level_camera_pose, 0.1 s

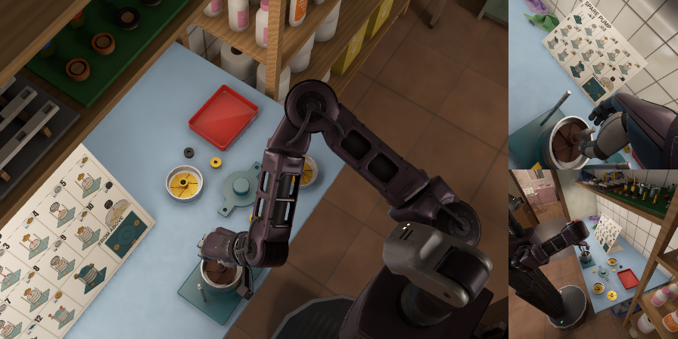R -66 1153 308, 0 100 0, -92 0 40, 35, tips 12 16 105, 18 63 105, 3 63 105, -10 65 102, -23 65 92. Base. Camera 1305, 1 91 41, 100 -1 0
R484788327500600500408500540035t500500500i500500500m500500500r500500500l500500500 B500500500

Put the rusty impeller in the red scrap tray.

R484796327500600500408500540035l500501500
